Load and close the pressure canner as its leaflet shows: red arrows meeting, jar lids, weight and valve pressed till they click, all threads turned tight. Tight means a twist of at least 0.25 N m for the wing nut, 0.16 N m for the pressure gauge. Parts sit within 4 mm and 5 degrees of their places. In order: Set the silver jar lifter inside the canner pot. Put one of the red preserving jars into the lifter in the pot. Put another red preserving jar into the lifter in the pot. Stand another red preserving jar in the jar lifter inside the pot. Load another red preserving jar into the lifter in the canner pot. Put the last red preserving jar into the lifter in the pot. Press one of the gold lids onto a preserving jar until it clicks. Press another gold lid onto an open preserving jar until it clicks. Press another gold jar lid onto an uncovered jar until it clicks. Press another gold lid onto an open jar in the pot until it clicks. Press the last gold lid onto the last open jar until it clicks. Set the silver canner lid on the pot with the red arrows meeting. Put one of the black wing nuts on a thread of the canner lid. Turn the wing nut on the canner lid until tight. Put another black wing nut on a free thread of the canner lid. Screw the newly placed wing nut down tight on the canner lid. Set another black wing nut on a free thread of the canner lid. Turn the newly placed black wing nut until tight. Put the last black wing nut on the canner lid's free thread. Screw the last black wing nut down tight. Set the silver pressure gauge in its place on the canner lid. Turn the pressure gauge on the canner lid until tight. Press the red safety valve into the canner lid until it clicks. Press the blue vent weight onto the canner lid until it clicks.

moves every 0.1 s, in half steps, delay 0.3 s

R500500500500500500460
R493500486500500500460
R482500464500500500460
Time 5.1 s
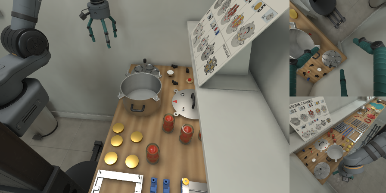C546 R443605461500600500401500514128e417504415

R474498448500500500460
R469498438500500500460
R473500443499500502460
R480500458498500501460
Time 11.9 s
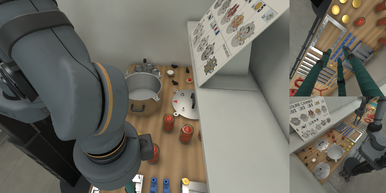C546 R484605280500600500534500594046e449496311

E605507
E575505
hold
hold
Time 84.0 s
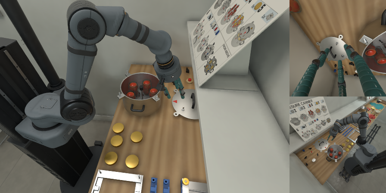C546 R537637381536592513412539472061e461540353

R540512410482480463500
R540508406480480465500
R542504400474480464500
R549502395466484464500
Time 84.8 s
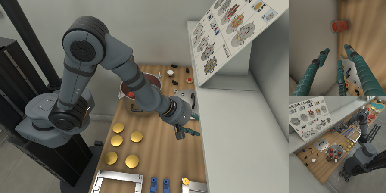C546 R557642338577564505455560434061e470546336

R526502468477500485500
R517504479485502491500
R509502489492502496500
hold
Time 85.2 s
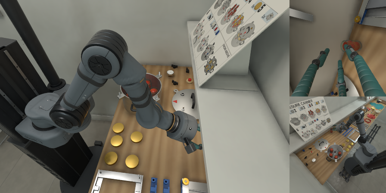C546 R564642326586551496467549419061e477550333

hold
R500502502
hold
hold
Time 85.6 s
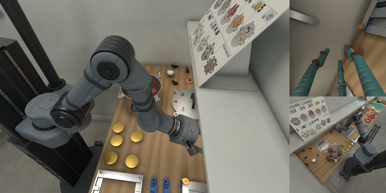C546 R567642323588547492468544416061e480553333

hold
R506510498500500500520
R512522497
R516528497
R516526499
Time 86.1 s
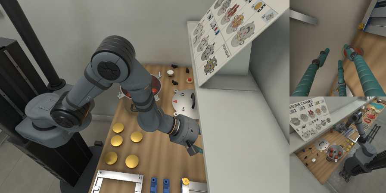C546 R567643324588547491468544416061e481554333

R514520499
R510514499
hold
R500502500
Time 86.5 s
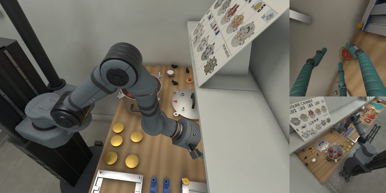C546 R570648323588547491468544416081e485558333

hold
hold
R502502500500500500471
R504504500
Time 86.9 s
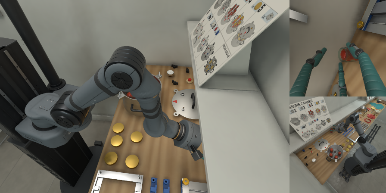C546 R571650323588547491468544416081e487560333

R504504500
hold
hold
hold
R492482503500496500500
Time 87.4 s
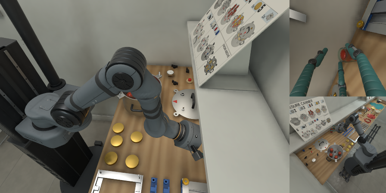C546 R572651323588547491468544416065e487560333

R480466507500492500500
R451462517500484500500
R420470527500474500500
R404480532500466498500
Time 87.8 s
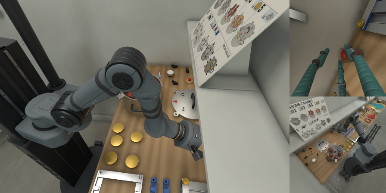C546 R571649323588547493470544416061e484557332

R400488536500460498500
R408498536500456500500
R420504533500454500500e460506431
R426508531500460500500e463508444
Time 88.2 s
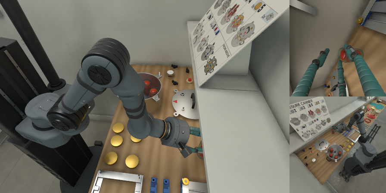C546 R556643328588548508484544412061e476551326

R424508529500466500500e471512456
R434514530500472500500e476512466
R448520525500480500500e485520477
R471522512500488500500e501524484
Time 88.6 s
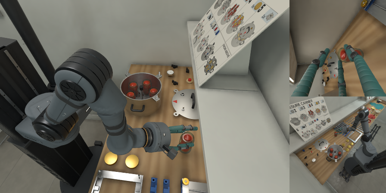C546 R537644336581548534512544411061e468551314

R490522505e511524491
R500516502e506514496
hold
hold
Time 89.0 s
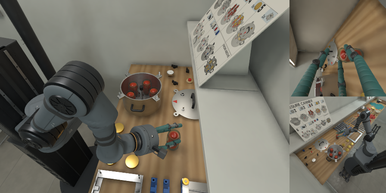C546 R526649340575548546525544414061e466556308

hold
R500498500500500500521
R500494500
hold
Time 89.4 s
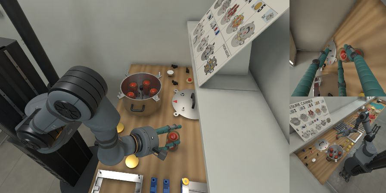C546 R526650341575548546526544414061e466556308

hold
hold
hold
hold
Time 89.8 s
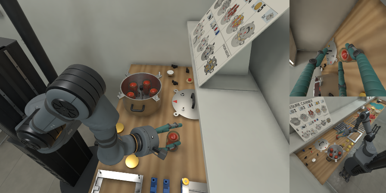C546 R526649341575548546526543414077e465555308

hold
R489514485496502506500e488502495
R480528469489504511500e472494494
R481534451483510519500e468488500
R492538437476516525500e465480510
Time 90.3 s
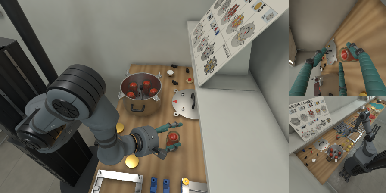C546 R526650340574548546525543413082e465556308

R512538439476520527500e481482519
R531536448478520529500e504490526
R551534461480518529500
R562528474480516525500
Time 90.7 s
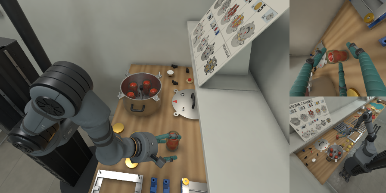C546 R523658329569565531511534406082e459553308

R559514480479518523500
R553498483479522523500
R543482491483526521500
R532470496487530519500
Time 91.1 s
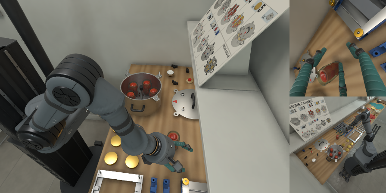C546 R534665321558581513493520402082e464553314

R526460506495534520500
R521456521503536520500
R507468547511538521500
R492478566516538525500
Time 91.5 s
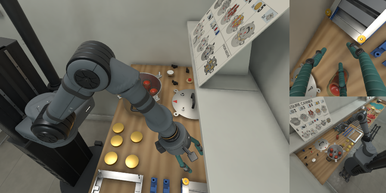C546 R543660319542590492468507405082e470551326

R467486572516534529500
R448492567516528531500
R437496550512520529500
R438498530508514527500
